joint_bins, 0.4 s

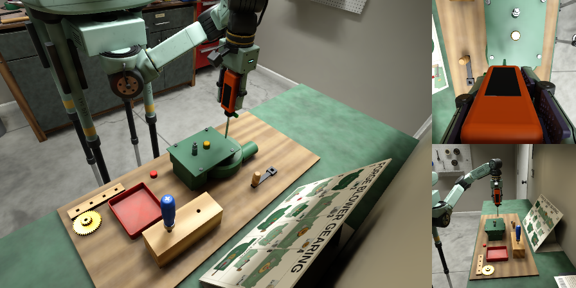R joints -72 116 61 97 58 112 53, 628 111 276, 0 0 -100, -100 3 0, 41. Torso joints 615. Camera 994 -318 623, -51 54 -68, 67 74 8

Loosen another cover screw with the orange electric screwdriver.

140 126 139 116 137 125 134 68 128
